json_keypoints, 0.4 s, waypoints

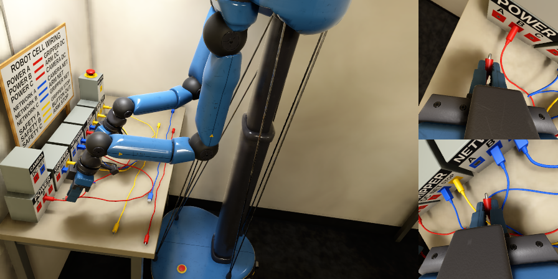R 487 88 910, 46 9 -88, -33 -91 -26, 12. L 480 333 913, 39 13 -91, 32 -95 0, 12. Base. Camera 123 1029 1711, -5 -81 -58, -99 -4 15
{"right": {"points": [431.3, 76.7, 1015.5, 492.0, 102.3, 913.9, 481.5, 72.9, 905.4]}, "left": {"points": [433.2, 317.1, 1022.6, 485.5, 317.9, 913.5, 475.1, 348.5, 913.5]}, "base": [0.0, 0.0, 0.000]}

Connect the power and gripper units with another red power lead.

{"right": {"points": [449.2, 154.0, 1007.6, 501.6, 193.0, 906.5, 499.6, 173.8, 900.1]}, "left": {"points": [458.7, 354.1, 1009.4, 509.0, 348.1, 900.1, 507.2, 368.3, 900.1]}, "base": [-0.1, 0.1, 0.000]}
